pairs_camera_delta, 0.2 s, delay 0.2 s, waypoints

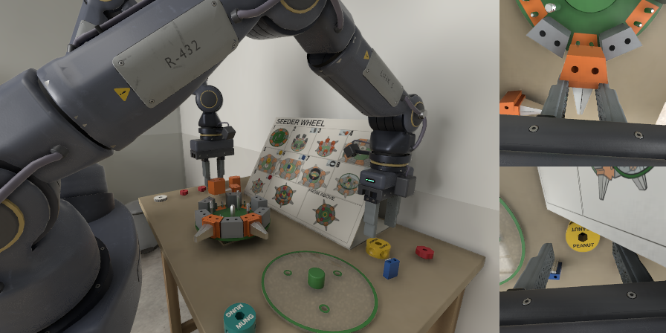R 269 121 479, 2 97 24, 85 -14 51, 65. L -101 42 663, 1 97 24, -84 14 -52, 29. Base. Camera 300, -2 -97 -24

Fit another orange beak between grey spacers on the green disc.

R: position x=+0 y=+0 z=+0 | L: position x=+0 y=+2 z=+0 rotation rx=-0.2 ry=+0.7 rz=+0.0 grip=-28
